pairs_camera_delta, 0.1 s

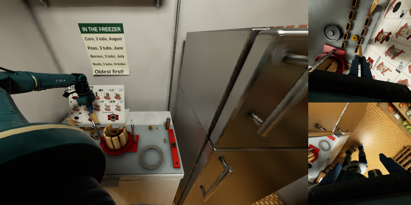R 288 47 57, 0 83 55, 77 35 -53, 110. L -399 52 655, 0 83 55, -13 -55 83, 8. Base. Head 34 34. Camera 587, 0 -83 -55

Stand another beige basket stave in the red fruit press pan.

R: position x=+0 y=+0 z=+0 | L: position x=+62 y=+2 z=-3 rotation rx=+0.0 ry=-3.3 rz=-2.2 grip=-8 | base forward=+0 left=+0 turn_left=+0.0 | head pan=-0.1 tilt=+0.0
